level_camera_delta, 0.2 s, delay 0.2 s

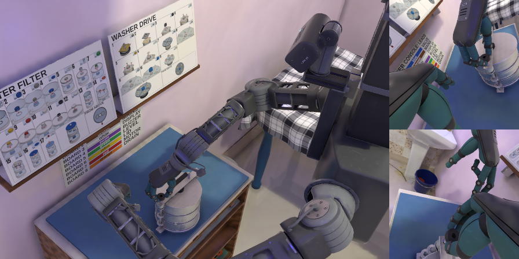R -31 1175 919, -1 100 1, -94 0 -34, 20, tips 15 30 124, 24 64 125, 7 65 125, -10 43 56. L -150 1144 835, 0 100 0, -8 0 -100, 96, tips 15 12 123, 24 -105 125, 6 -106 125, -10 -41 66. Base. Camera 1390, 5 68 73, 100 -7 0

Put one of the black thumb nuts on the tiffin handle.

R500507500500500500485t502513496i499497499m500493498r500499500 L500500500t500500500i500499500m500500500r500500500 B500500500
